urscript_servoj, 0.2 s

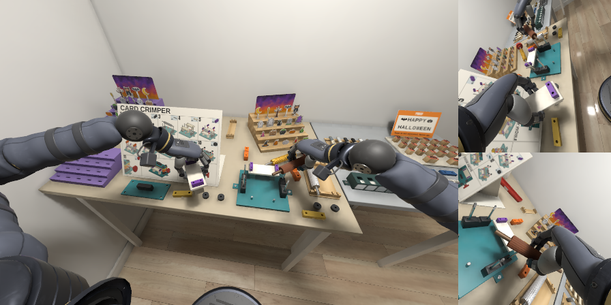R joints 67 51 -63 119 55 -59 26, 548 -116 138, 26 10 -96, 74 63 26, 21, tips 15 29 124, 24 65 125, 6 66 125, -10 42 56, -22 42 51. L joints 88 76 -82 129 94 -58 -1, 421 211 137, 0 0 -100, -59 80 0, 44, tips 15 -17 124, 24 -77 126, 7 -77 125, -10 -42 56, -22 -42 51. Torso joints 653. Base. Camera 131 19 522, 72 18 -67, 25 -97 0
servoj([1.1652, 0.8906, -1.0923, 2.0728, 0.9673, -1.0239, 0.4491]) # right
rq_move(199) # right
set_thumb([0.015, 0.029, 0.124]) # right
set_index([0.024, 0.065, 0.125]) # right
set_middle([0.006, 0.066, 0.125]) # right
set_ring([-0.010, 0.042, 0.056]) # right
set_little([-0.022, 0.042, 0.051]) # right
servoj([1.5439, 1.3243, -1.4392, 2.2459, 1.6454, -1.0093, -0.0130]) # left
rq_move(137) # left
set_thumb([0.015, -0.017, 0.124]) # left
set_index([0.024, -0.077, 0.126]) # left
set_middle([0.007, -0.077, 0.125]) # left
set_ring([-0.010, -0.042, 0.056]) # left
set_little([-0.022, -0.042, 0.051]) # left
set_torso([0.653])
set_base([0.000, 0.000, 0.0000])

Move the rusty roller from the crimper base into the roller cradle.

servoj([1.2249, 0.9474, -1.0938, 1.8566, 1.4285, -0.9661, -0.1179]) # right
rq_move(238) # right
set_thumb([0.018, 0.058, 0.113]) # right
set_index([0.021, 0.050, 0.121]) # right
set_middle([0.005, 0.052, 0.119]) # right
set_ring([-0.010, 0.042, 0.057]) # right
set_little([-0.021, 0.042, 0.051]) # right
servoj([1.5449, 1.3233, -1.4388, 2.2466, 1.6447, -1.0110, -0.0111]) # left
rq_move(177) # left
set_thumb([0.017, -0.040, 0.119]) # left
set_index([0.023, -0.065, 0.124]) # left
set_middle([0.006, -0.065, 0.122]) # left
set_ring([-0.010, -0.042, 0.057]) # left
set_little([-0.021, -0.042, 0.051]) # left
set_base([0.000, 0.000, 0.0004])
